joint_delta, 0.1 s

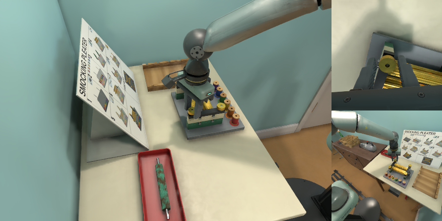R joints 16 36 -7 89 5 56 -46, 572 -207 99, 0 0 -100, 36 -93 0, 35. Torso joints 458. Camera 761 275 612, -15 -69 -71, -98 22 -1

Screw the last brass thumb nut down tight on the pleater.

R550499572499449499242500
